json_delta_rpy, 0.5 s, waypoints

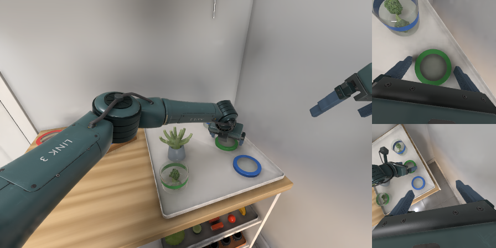R 493 -261 1110, 51 14 -85, 23 -97 -2, 105. L 658 -44 871, 52 -15 -84, -27 -96 0, 105. Base. Head 12 33. Camera 117 18 1279, 82 17 -54, 20 -98 0

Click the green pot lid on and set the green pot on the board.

{"right": {"position": {"x": 0.3, "y": 0.0, "z": -0.2}}, "left": {"position": {"x": 0.0, "y": -0.5, "z": -10.2}, "rotation": {"roll": 0.0, "pitch": -0.1, "yaw": 0.0}}, "base": {"forward": -0.1, "left": 0.0, "turn_left": 0.0}}
